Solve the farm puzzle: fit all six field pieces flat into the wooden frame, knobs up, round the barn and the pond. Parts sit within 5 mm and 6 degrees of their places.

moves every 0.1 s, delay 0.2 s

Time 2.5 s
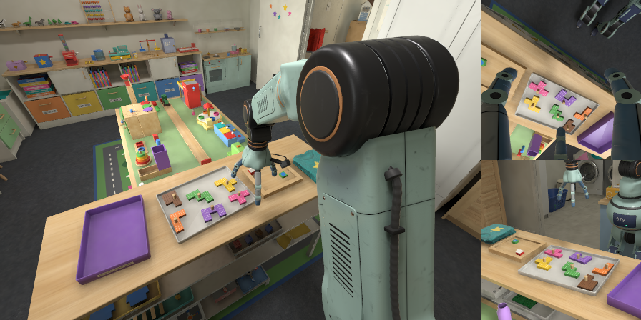C539 R513626376500600500416500446142t500418647i571541647m429541647e530522301

hold
B504498500
B515492500
B528485500
B540479501
B547475501
B550474501
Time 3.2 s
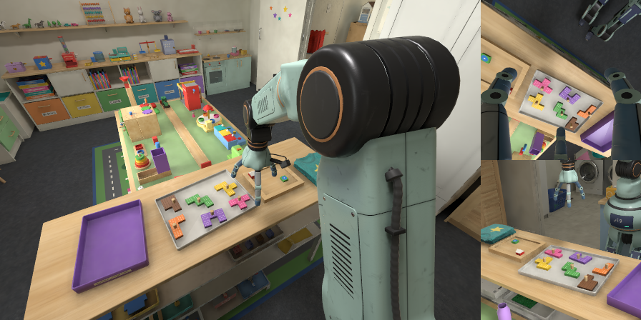C539 R513626376500600500416500446142t500418647i571541647m429541647e530521302

B546476500
B537481500
B525487500
B511494500
hold
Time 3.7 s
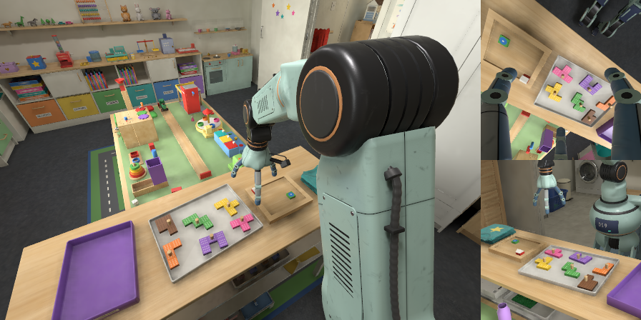C539 R513626375500600499416500446142t500418647i571541647m429541647e531522298

hold
hold
hold
hold
hold
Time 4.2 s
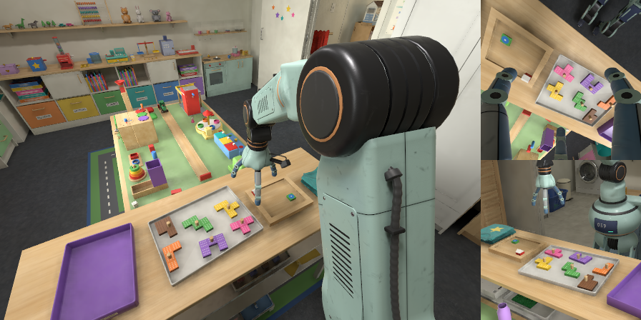C539 R513626376500600500416500446142t500418647i571541647m429541647e530522302

hold
R499501499t500511500i491495500m509495500
R498503499500501500500t500512500i490494500m510494500
R495506498500503500500t500511500i491495500m509495500
R493508497500504500500t500507499i491495499m509495499
